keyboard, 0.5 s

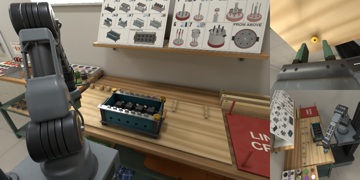R -349 488 658, 0 100 0, 82 0 -57, 44. Base. Camera 560, -1 52 85, 100 3 0

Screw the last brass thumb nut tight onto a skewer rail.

> f1
